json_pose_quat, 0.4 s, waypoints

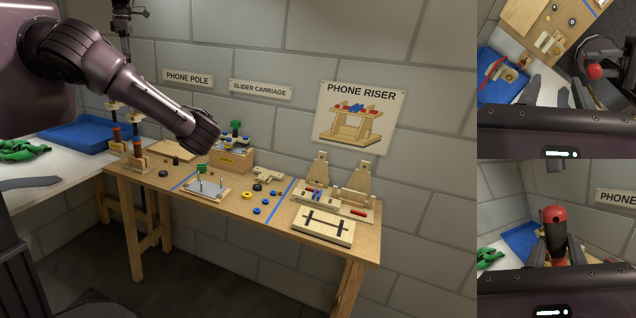R 481 83 417, 66 73 -16, 74 -67 1, 32. L 544 137 516, 0 0 -100, -80 -60 0, 48. Base. Camera -313 -772 649, 81 38 -44, 44 -90 5
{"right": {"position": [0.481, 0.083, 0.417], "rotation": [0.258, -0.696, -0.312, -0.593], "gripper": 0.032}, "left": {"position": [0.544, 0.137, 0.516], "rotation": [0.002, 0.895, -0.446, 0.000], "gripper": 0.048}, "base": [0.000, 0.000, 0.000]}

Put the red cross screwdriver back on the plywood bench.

{"right": {"position": [0.489, 0.049, 0.333], "rotation": [0.317, -0.662, -0.560, -0.386], "gripper": 0.000}, "left": {"position": [0.546, 0.137, 0.514], "rotation": [0.002, 0.895, -0.446, -0.001]}}
